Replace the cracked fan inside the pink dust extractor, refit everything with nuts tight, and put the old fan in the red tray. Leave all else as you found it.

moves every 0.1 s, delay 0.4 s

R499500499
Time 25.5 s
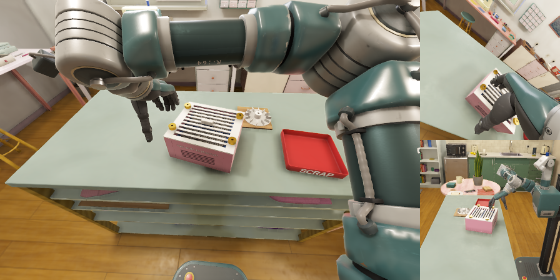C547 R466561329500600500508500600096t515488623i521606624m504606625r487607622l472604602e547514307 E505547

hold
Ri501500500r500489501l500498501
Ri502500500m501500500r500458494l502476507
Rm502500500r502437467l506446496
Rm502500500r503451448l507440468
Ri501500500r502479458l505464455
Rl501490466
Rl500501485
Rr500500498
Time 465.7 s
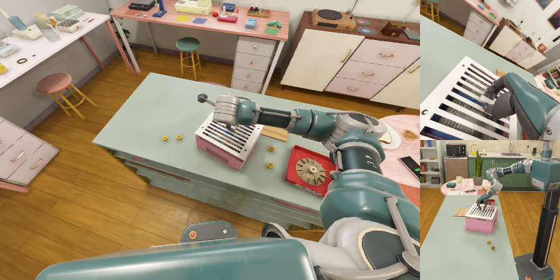C558 R523628352498600500559501581010t515532625i524557626m506558625r490543556l478542551e587577306 E495558

R500502498m500495499
R500502499
R499502499
R499502499
hold
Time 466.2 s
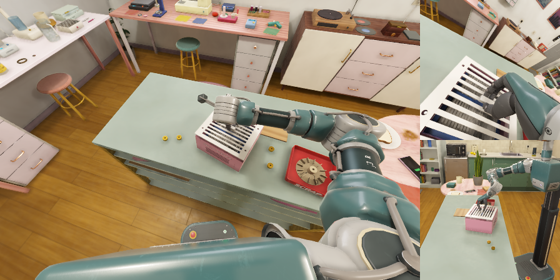C558 R523628351498600500560501580010t515532625i524557626m506558625r490543556l478542551e587578306 E495558

R499499499
hold
hold
Rm499494497
R499497499
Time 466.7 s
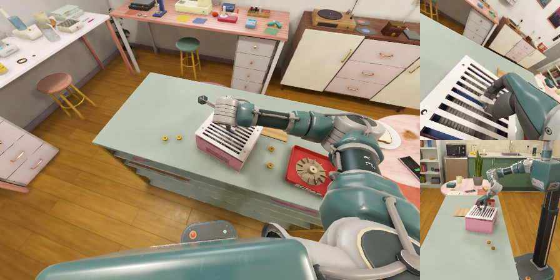C558 R523630352498600500560501580010t515532625i524557626m507558626r490543556l478542551e587578306 E495558

R499495499
R499494499
R499495499
hold
R499498499
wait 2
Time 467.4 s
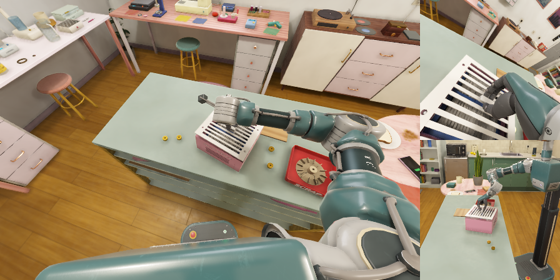C558 R523628352498600500560501580010t515532625i524557626m506558625r490543556l478542551e587578306 E495558

hold
hold
hold
hold
hold
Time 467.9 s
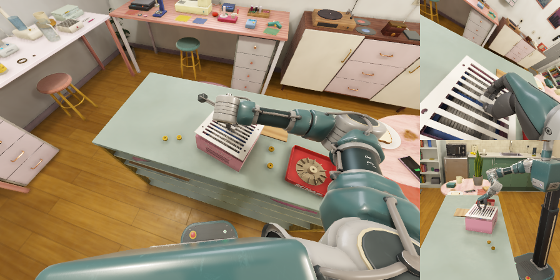C558 R523628352498600500560501580010t515532625i524557626m506558625r490543556l478542551e587578306 E495558

hold
hold
R499499499500499498500
R499498499500498497500
R498498499
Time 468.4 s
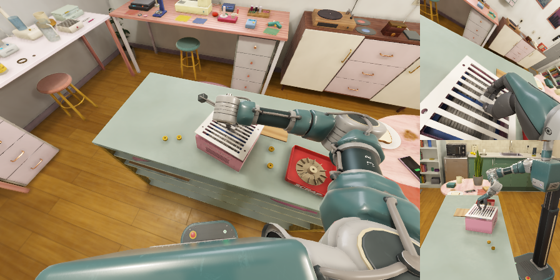C558 R523628352498600500560501580010t515532625i524557626m506558625r490543556l478542551e587578306 E495558

hold
hold
hold
R499501499
R499502499
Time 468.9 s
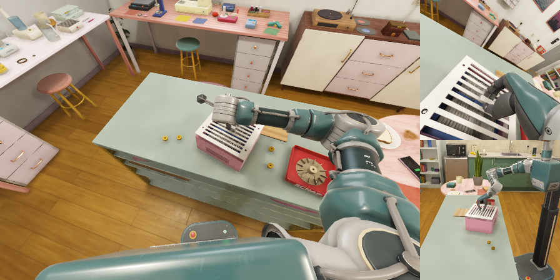C558 R523627352501600500559499581010t515532625i524557626m506558625r490543556l478542551e587578306 E495558

R499502499
R499502498
R499502498
R499502499
hold
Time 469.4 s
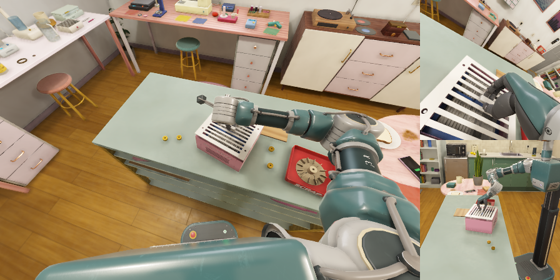C558 R523628352501600500559499581010t515532625i524557626m506558625r490543556l478542551e587578306 E495558

hold
hold
R499502499
R499506499
R499506499e501500500
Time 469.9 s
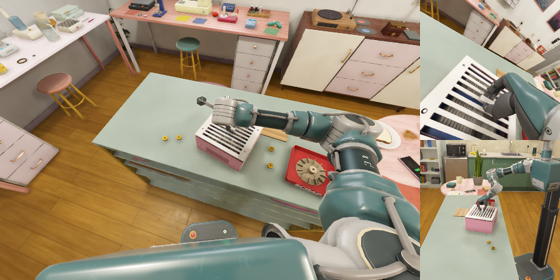C558 R523630352501600500559499581010t515532625i524557626m506558625r490543556l478542551e587579306 E495558

R499504499e501499500
Re501499500
hold
hold
hold
Rt501508498i499495499m500497499
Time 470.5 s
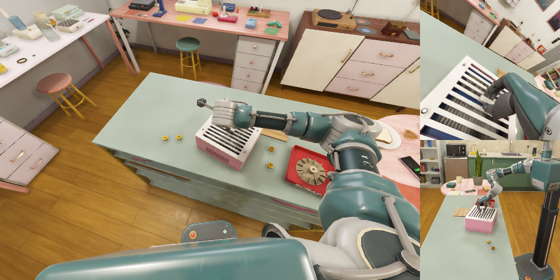C558 R523632352501600500559499581010t515532625i524557626m506558625r490543556l478542551e586579306 E495558

Rt500501500i500499500m500499500
Rt500499500i500501500m500501500
Rt500499500i500502500m500502500
Rt500498500m500503500
Rt500498500i500503500m500503500
Rt500493500i499510499m500508500r500499502l500499503
Rt501495500i500510499r500498506
Rt501497499i500506499r500499505l500498506
Rl500499504
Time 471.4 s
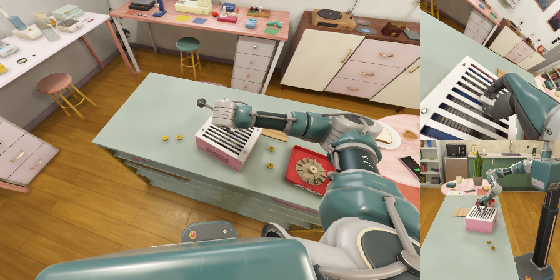C558 R523632352501600500559499581017t514529625i524560627m506561625r490543556l478542551e587579306 E495558

R499498499r500500502l500500503
R499494499l500500502e501495499
R499487499r500500502e501487499
R499479498r500500502e501480500
R499474498l501500501e501478500
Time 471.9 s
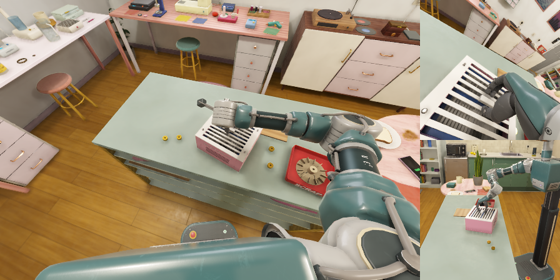C558 R523632352501600500559499581029t515525624i524568625m506568625r490541562l478540557e586579306 E495558

R499474499r500499502e501478500
R499479499e501479500
R499482499e501481499
R499483499e500481499
R499487499e500483499
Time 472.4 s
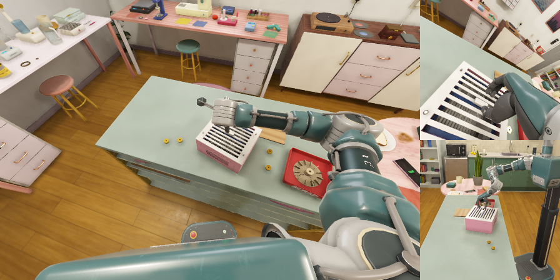C558 R523630352501600500559499581029t515525624i524568625m506568625r490541565l479540559e587578306 E495558

hold
hold
hold
hold
hold
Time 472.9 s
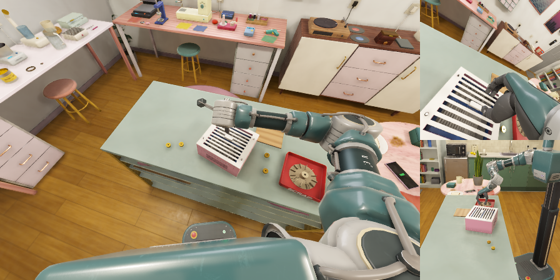C558 R523632352501600500559499581029t515525624i524568625m506568625r490540566l479540559e586579306 E495558

R499493499
R499488499
R496486499501497500500
R492488499501494500500
R483494500500489500500
R472501502500485500500
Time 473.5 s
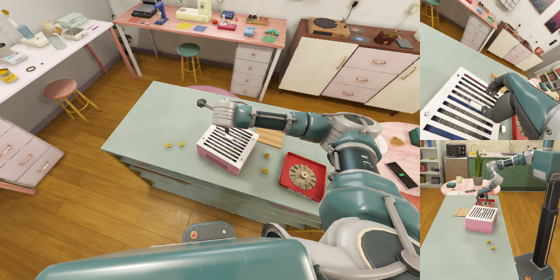C558 R523631352501600500559499581029t515525624i524568625m506568625r490540566l479540559e586578306 E495558

R461508504500480500500
R453513504500476500500t500497500i500503500m500503500e479502512
R447518504500474500500e475505512
R445520505500473500500e471506512
R449520504500473500500e475506509
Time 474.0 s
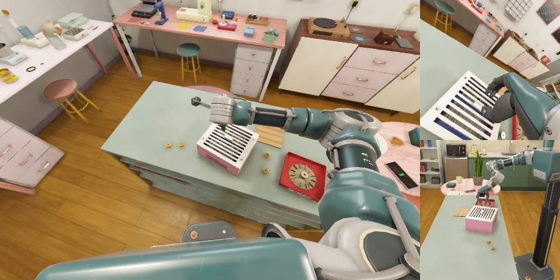C558 R516627352501600501546499589029t515525624i524569625m506568625r490540566l479540559e584577308 E495558

R455518503501473501500e481503507
R462518503501473501500e484503505
R467517503501473501500
R470518502500473501500
R472520502500473500500
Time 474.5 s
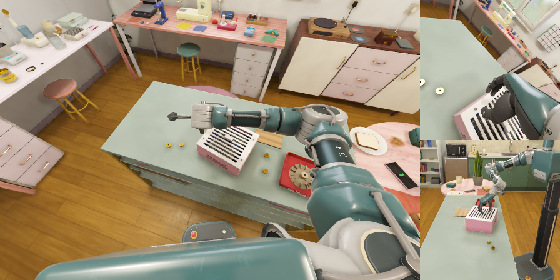C558 R488638356501600500495500600035t515522624i524571625m506571626r490540566l479540559e569580315 E495558

R474522502500473500500
R476524501500473501500
R480525501500473501500e484497505
R484526500500473501500e482493507
R487526501500474501500e480495506
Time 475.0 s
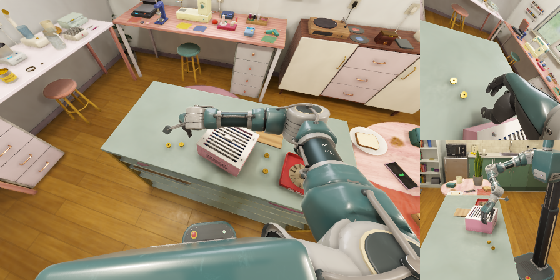C558 R471648358501600500448500585035t515522624i524571625m506571626r490540566l479540559e561581317 E495558

R490527500500475500500
R493524501501477500500
R496522500502478500500
R498519499501480501500
R499514498500482501500
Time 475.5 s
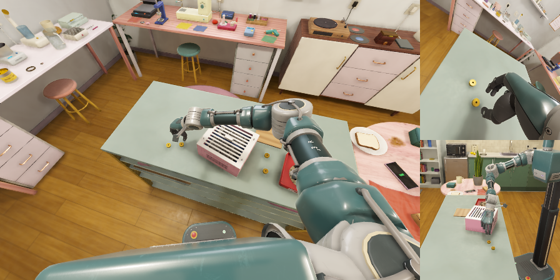C558 R462661358500600499416501554035t515522624i524571625m506571626r490540566l479540559e554580320 E495558

R499509498500486500500
R499506498501491500500
R499503498501495500500
hold
hold
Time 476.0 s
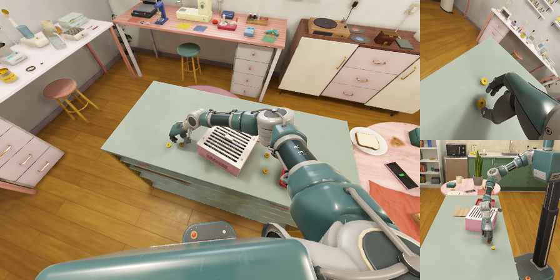C558 R460672359499600499401500515035t515522624i524571625m506571626r490540566l479540559e545589317 E495558

R499500499
R500504499
R500509498t500502500i500497500m500497500
R500511498t500505500i500495500m500495500
R500510498i500495500m500495500
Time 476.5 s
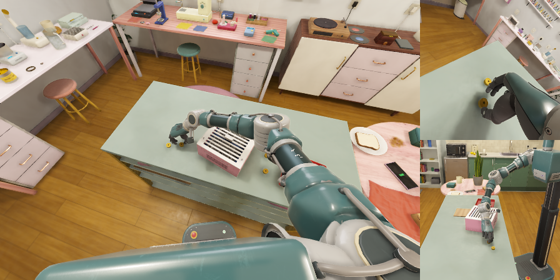C558 R460674359500600500400500509035t515522624i524571625m506571626r490540566l479540559e544590316 E495558

R500507499t500504500i500495500m500494500
R499504499t500503501i500495500m500494500
Rt500503501i500495500m500494500
R499500498t500499500i500494500m500500499
Rt500504499i500499500m500498499
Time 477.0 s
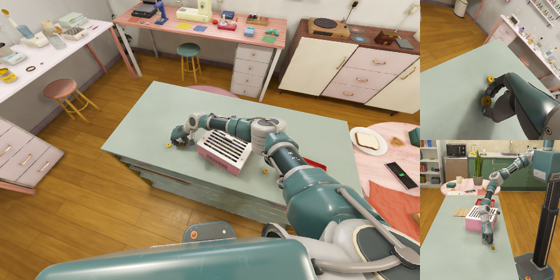C558 R461679359500600500400500509024t515526624i524566625m506565626r490540566l479540559e542593314 E495558

Rt500509498i499499499m500497499r500500498l500500498
Rt501507498r500500497
Rt501507499i500497499l500500497
R499499499t500505499r500500497
R499494499
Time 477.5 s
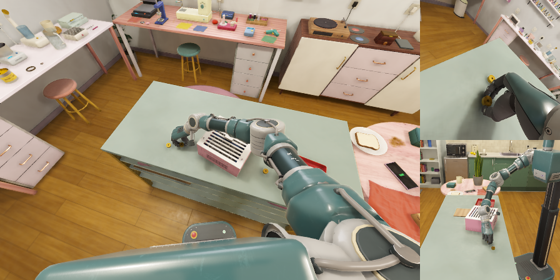C558 R461679359500600500400500509020t515527625i524563626m506562625r490540565l479540559e542594314 E495558

R500488499500498500500
R501480499500493500500
R501473498500488500500t500506499m500496499r499501499l500501499e503486508
R502470499500481500500
R504471498500474499500i499497499
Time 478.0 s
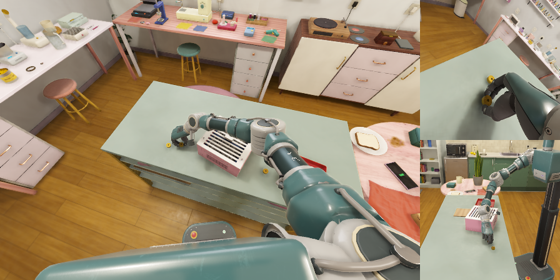C558 R461677359499600500400499508020t515527625i524563626m506562626r491540561l479540556e543593315 E495558

R505472497500469499500t501507498
R508472497500468500500t501508498m500496498r500501499
R511473496500467500500l501500499
R514474496500467499500
R516476495500467499500r500500499e480482506
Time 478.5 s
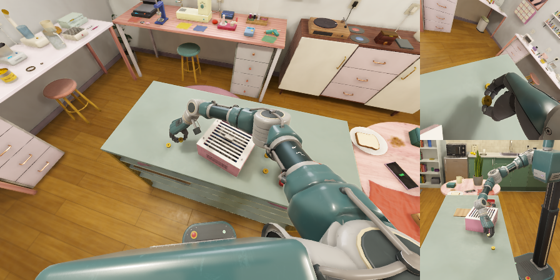C558 R462664358500600500403500475020t515527625i524562625m506561626r490541560l478541555e543587317 E495558

R519479495500467499500
R521482494500466499500
R523484493500466499500
R524485493500467499500
R525486493500467499500
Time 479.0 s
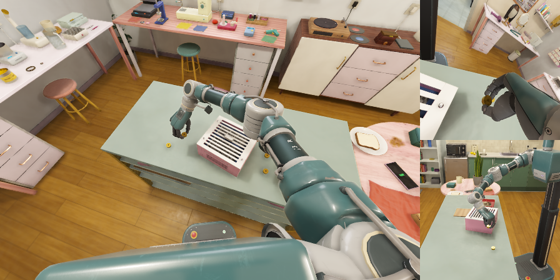C558 R471649357500600500440500420019t516528625i524563625m506561626r490541559l479541554e534578321 E495558

R526487493501467499500e502488505
R526488494501467499500e506486504
R525492493500470499500e508490503
R522496494500474499500e508493502
R514502496500480499500e503497500
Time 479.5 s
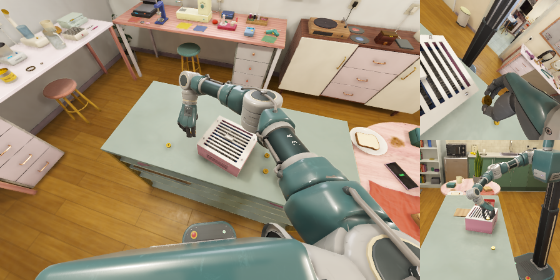C558 R482642354500600499491499400019t516528625i524563625m506561625r490541559l479541554e533574322 E495558

R507505497500487500500e499500500
R501506497500494500500
R499504498500498499500
hold
hold
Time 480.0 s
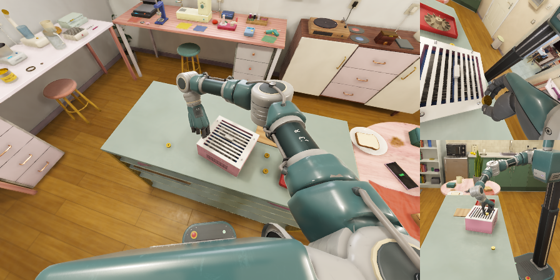C558 R493640352500600500539500408019t516528625i524563625m506561625r490541559l479541554e538569324 E495558

R500499499
hold
R500500499
R499504499
R499509499
R499512499
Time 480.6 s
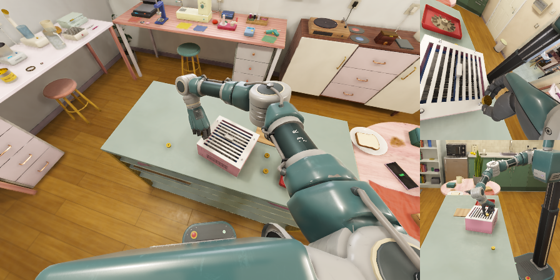C558 R493641352501600499540499409019t516528625i524563625m506561625r490541559l479541554e537570324 E495558

R499513499
R499511499
R498508498
R499505498501500501500
R499505498
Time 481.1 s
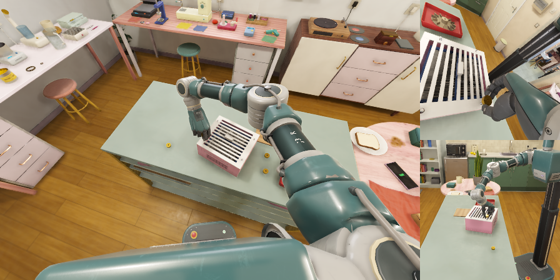C558 R493645352501600499540499408019t516528625i524563625m506561625r490541559l479541554e536571323 E495558

hold
hold
R500499500
hold
R500499499500504500500i499496499m500495498
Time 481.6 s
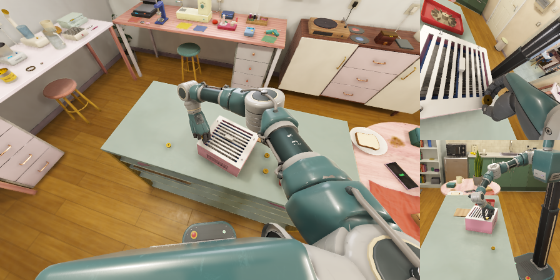C558 R493649352500600500540500409019t515528624i524563625m506561625r490541559l479541554e535574322 E495558

R500500499500522500500i499495499r500501499l500500499
R500501500500541500500e519506499
R499500500500551500500r500501499
R499500500500553500500r500500499
R500501500499554501500e548508492
R500500500500554501500
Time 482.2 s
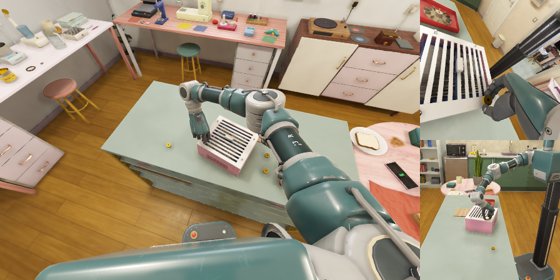C558 R493649352500600500520500402019t515528624i524563626m507562626r490542559l479541553e540575322 E495558

R500500499500554501500
R500500499500554501500e551502483
R500500500500553501500t502507499m499494497l500501499
R500500500500550501500e537491486
R500500499500544501500
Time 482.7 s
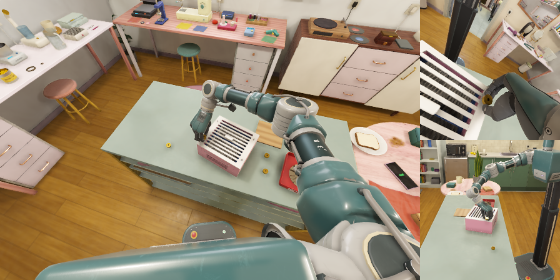C558 R493650352501600500438500421019t515529624i524563626m507562626r490542558l478541553e559578319 E495558

R500500499500537501500
R500501499500533501500
R499500498500532501500e511506491
R499500498500533500500e510525484
R499500498500534500500e505539479
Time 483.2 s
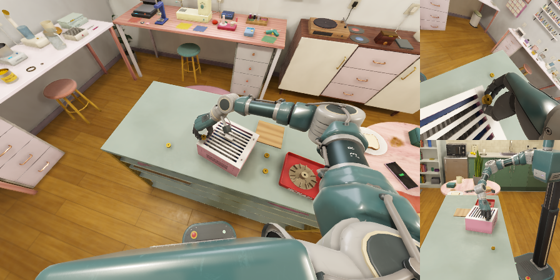C558 R493650353501600500400501501018t516529625i524563626m506561625r490542558l478542552e580576312 E495558

R499500499500539500500e498546477
R500500499500547500500
R500500499500552500500
R499500500500553500500
R499500500500553500500m500496499
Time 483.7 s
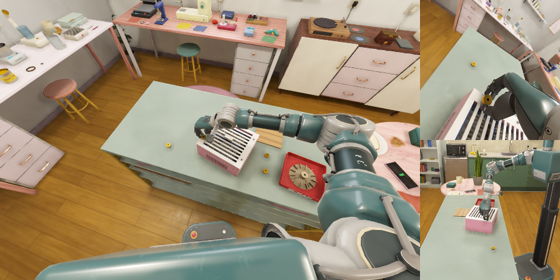C558 R493650352500600500419500558018t515529625i524563626m506561625r490542558l478542552e585582305 E495558

R499500499500554500500e455525502
R499500499500543500500t501505499i500498500m500499500
R498500499500522499500t500501500i500501500m500501500
Rt501500500i500502500m500501500
R499500499t501499500i500503500m500502500
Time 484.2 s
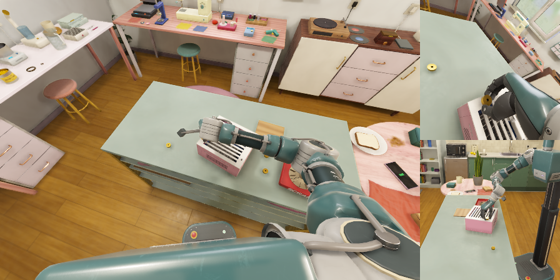C558 R493650353499600500506500600018t515527625i524562626m506559624r490542558l478542552e568605300 E495558

Rt502499500i500503500m500503500
Rt501498500i500503500m500503500
Rt501496499i500506500m500507500r500499502l500499501
Rt500497499r500497503l501498505
Rt500500499i500503500m500505501r500499506
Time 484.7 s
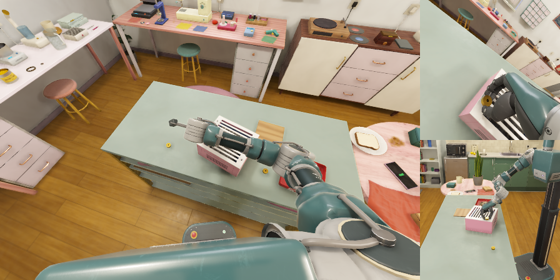C558 R493650353500600501535500594023t514525625i524564626m506561625r490542558l478542552e563607300 E495558

R499499499500497500500t500502500r500500505l500499502
R498499499500479500500l500500502
R498499499500459500500r500500502
R499498499501449500500r500500502e543474500
R498498499501447500500l500500502
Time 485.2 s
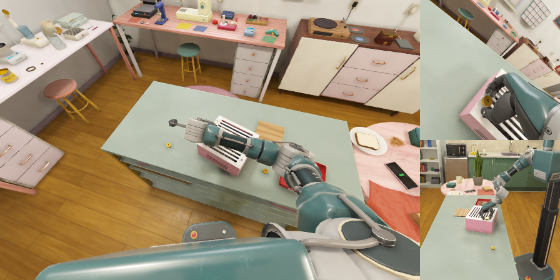C558 R493650352500600500535500594033t515522624i524570626m506569625r490540561l479540556e563607300 E495558

R498499499501447500500
R497500498500448500500
R498499498500454501500e514464514
R499498499501460501500
R500499500501463501500
